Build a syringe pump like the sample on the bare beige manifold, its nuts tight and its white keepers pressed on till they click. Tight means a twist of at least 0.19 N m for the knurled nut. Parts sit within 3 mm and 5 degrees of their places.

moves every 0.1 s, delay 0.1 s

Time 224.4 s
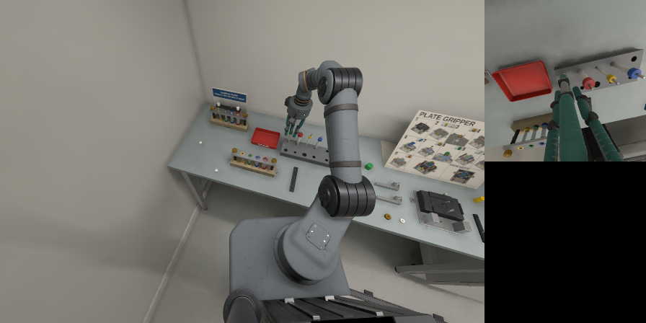C558 R566679408500600500598500522027e566576357

hold
hold
hold
hold
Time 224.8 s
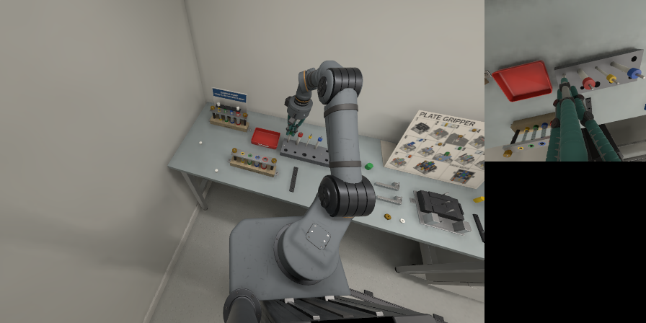C558 R566679408500600500598500522016e566576357

hold
hold
R500491500
R500482500
R499479499
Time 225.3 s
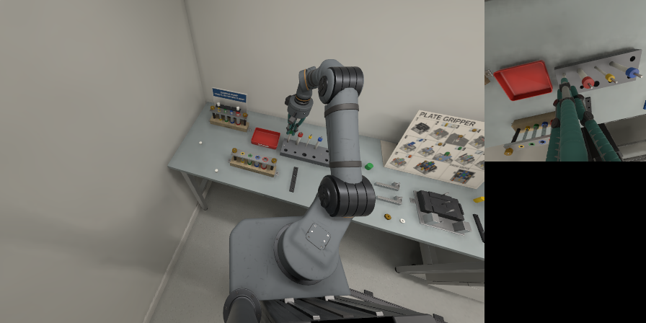C558 R566676408500600500598500521016e566573355

R498481498
R492485495
R484488489
R473488482e488486485
